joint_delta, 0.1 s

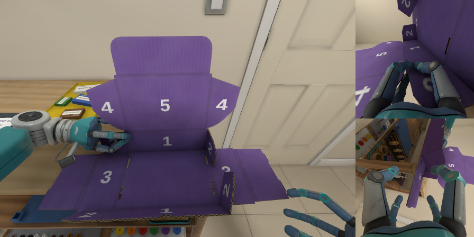R joints -30 28 -11 105 105 -47 -55, 246 -215 23, 50 81 -31, 72 -19 66, 84, tips 0 -49 123, 49 0 123, 0 49 123, -48 0 123. L joints 16 10 2 66 89 -86 -53, 429 135 61, 7 -98 -20, -72 9 -69, 2, tips 0 8 121, 8 0 122, 0 -7 122, -6 0 122. Torso joints 607. Base. Head 0 40. Camera 159 0 350, 76 0 -64, 0 -100 0

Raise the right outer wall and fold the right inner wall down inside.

R535493487482483511521501i500500500m500500500r500500500 L500501497492492503494498t500476480i466500468m500535467r535500465 B500500500
